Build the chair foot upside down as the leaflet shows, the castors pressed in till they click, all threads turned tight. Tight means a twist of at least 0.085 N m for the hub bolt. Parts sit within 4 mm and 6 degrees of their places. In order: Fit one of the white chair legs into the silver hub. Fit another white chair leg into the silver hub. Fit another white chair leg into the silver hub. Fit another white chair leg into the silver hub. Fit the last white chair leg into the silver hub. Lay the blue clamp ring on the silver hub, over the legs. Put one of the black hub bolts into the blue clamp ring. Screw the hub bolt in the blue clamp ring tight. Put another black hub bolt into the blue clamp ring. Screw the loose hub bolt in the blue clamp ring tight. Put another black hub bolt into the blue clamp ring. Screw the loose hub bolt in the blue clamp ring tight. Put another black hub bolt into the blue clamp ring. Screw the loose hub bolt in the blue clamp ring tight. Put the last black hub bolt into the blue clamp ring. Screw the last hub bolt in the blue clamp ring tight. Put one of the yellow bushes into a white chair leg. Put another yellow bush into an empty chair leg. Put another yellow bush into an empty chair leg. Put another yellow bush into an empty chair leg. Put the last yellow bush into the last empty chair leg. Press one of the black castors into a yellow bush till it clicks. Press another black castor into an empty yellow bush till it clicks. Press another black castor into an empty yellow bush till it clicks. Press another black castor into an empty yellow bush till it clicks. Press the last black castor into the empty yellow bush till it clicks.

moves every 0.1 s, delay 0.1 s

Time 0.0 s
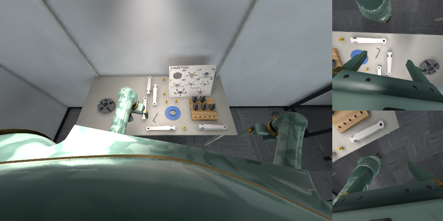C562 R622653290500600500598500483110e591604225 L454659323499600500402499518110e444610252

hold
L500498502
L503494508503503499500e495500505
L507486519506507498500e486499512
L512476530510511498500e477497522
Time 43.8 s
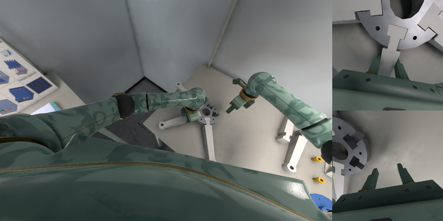C562 R593636325500600500582500558054e617573258 L529649315500600500529500404036e459585300

hold
hold
L499499499
hold
hold
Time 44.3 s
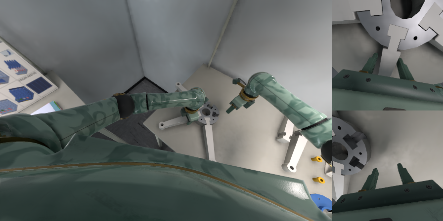C562 R593636325500600500582500558054e617573258 L529649315500600500529500404054e459585300

hold
R512498495500506500492 L500486500
R525496489500513500500 L500474500
R541495483500521500500 L500470500
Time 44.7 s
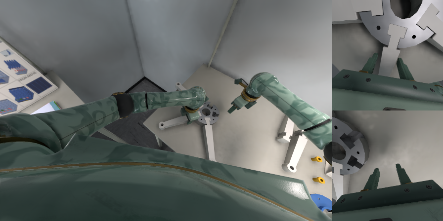C562 R596636324500600500585500553046e618572257 L529645315500600500529500404054e459584300

R551494479500527500500 L500474499
R558493476500530500500 L500484499
R559492476500531500500
R559492476500531500500
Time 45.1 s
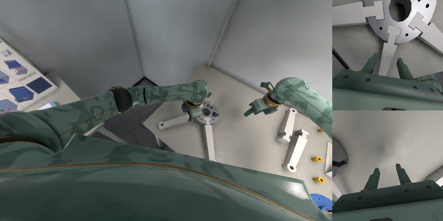C562 R621633315500600500599500512046e628564244 L529637315500600500529500404054e458581304

R561491476500532499500
R559492476500531499500 L500499500
R558492476500530500500
R556492477500529500500
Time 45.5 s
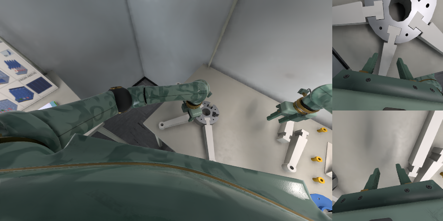C562 R646629305500600500594500466046e633557236 L529637315500600500529500404054e458581304

R552493478500527499500
R540495484500521499500
R528496489500514499500
R513498494500507499500
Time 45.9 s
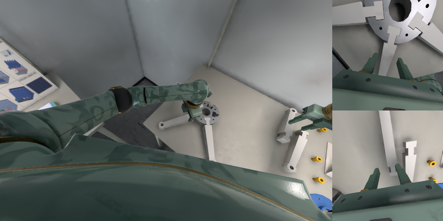C562 R662627298500600500580500440046e634555234 L529637315500600500529500404054e458581304

hold
hold
hold
R500499500
hold
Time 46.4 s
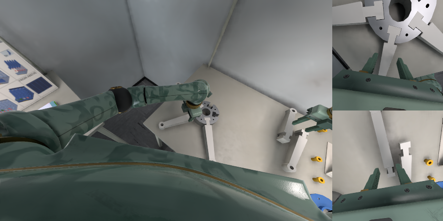C562 R665627297501600500578500437046e634554234 L529637315500600500529500404054e458581304

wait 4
R499500500
hold
R499500500
hold
hold
hold
R502510502
R504520504500500501500
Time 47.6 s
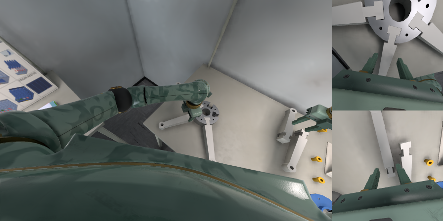C562 R664627297501600500578500437046e634554234 L529637315500600500529500404054e458581304

R505525505
R505524504
R503523503
R501522501
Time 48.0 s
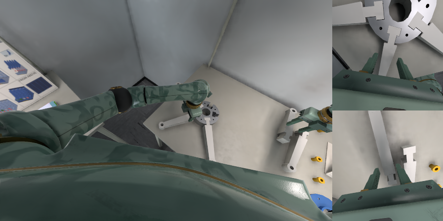C562 R666638299499600500578501437046e630562241 L529637315500600500529500404054e458581304

R500520500
R500516500
R500509500
R500503500
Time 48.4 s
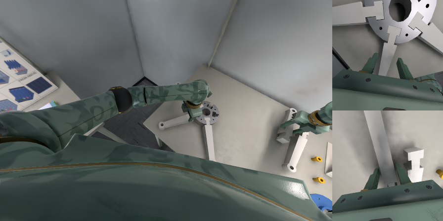C562 R667646300499600500578501437046e628565244 L529637315500600500529500404054e458581304

hold
hold
R500499500500499500460
R500499499500499500460
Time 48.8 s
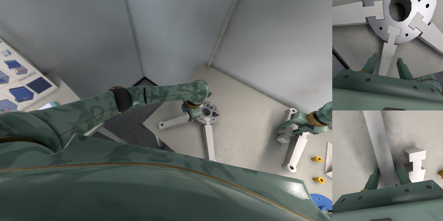C562 R667646300500600500578500437046e628565245 L529637315500600500529500404054e458581304

R500499500500500500463
hold
hold
hold
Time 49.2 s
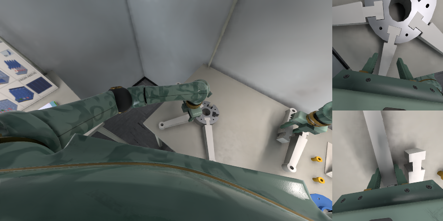C562 R667646300499600500578500437036e628566245 L529637315500600500529500404054e458581304

R499487499 L500488500
R496476501 L499475500
R487472506 L499463500
R475476513 L499459499e500482513
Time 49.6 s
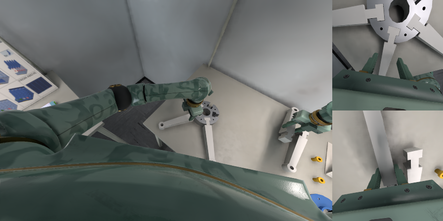C562 R666642300500600500578500437036e629563242 L529632315500600500529500404054e457579305

R463483519 L500457499
R454488524 L500458499
R447493527 L499465500
R443496529501499500500 L499474500
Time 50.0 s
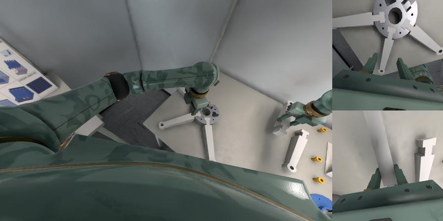C562 R652635307500600500578500437036e631561240 L529615315500600500529500404054e457570311

R442497529 L499486499
R443497529500499500500 L500495499
R442498530
R443498530
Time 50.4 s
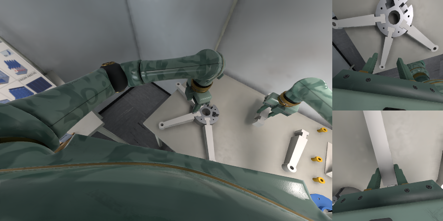C562 R628634319500600500578500438036e627565248 L529608315500600500529500404054e458564314

R442497530501499500500
R442497530
R442497530501499500500
R444498529501499500500
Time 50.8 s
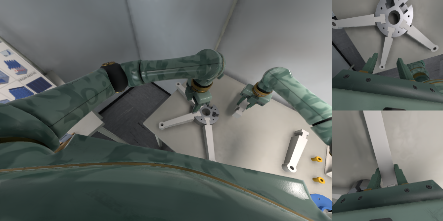C562 R601633333500600500579500439036e615570265 L529608315500600500529500404054e458564314

R446497527501499500500
R450497525
R461498519
R474498513
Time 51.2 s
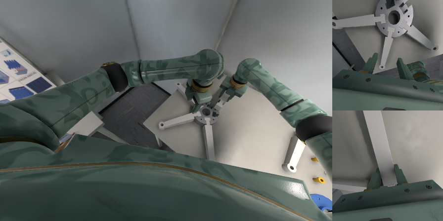C562 R581633343500600500580500439036e604571274 L529608315500600500529500404054e458564314

R488498506
R496498502
hold
hold
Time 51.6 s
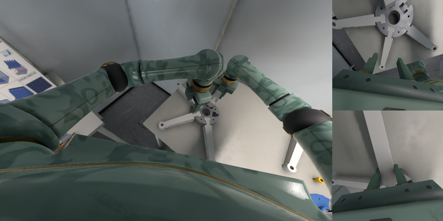C562 R574633346500600500580500439036e599572278 L529608315500600500529500404054e458564314

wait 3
R502504500500499499500
R504508500500498499500
R503510500
R502508500
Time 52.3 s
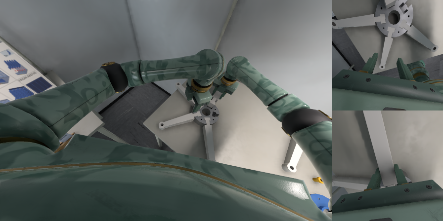C562 R576635346501600500581499441036e598572278 L529608315500600500529500404054e458565314

hold
hold
R500499500
hold
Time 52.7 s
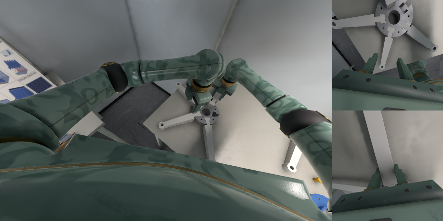C562 R576637346501600500581500441036e598573278 L529608315500600500529500404054e458564314

R500500500
R500506500
R500513500
R500518500
R500517500
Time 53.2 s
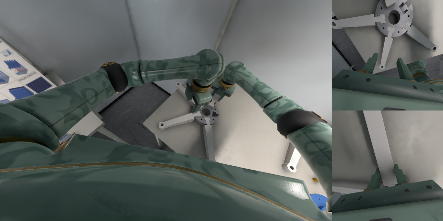C562 R576642346501600500581499441036e596575278 L529608315500600500529500404054e458565314

R500513500
R500507500
R500503499
R500501500500500500519
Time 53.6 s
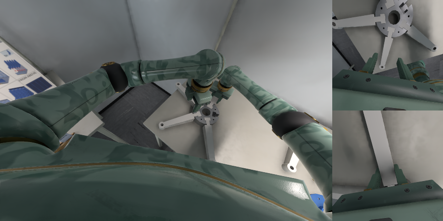C562 R576646346501600500581499441036e594576278 L529608315500600500529500404054e458565314

hold
hold
hold
hold
R500500499
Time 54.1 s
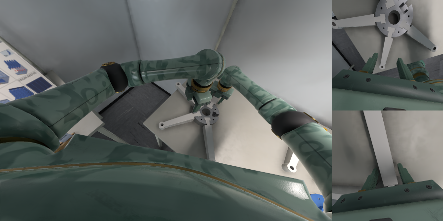C562 R576647347501600500581499441055e594576279 L529608315500600500529500404054e458565314

hold
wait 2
R500488499
R501476499500499500500
R504469497500496500500
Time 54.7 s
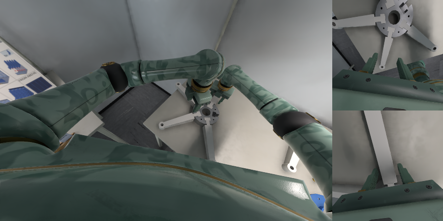C562 R576642346501600500581499441055e596575278 L529608315500600500529500404054e458565314

R508469493500492500500
R517475487500483500500
R527483480499474501497
R537490472499465501500
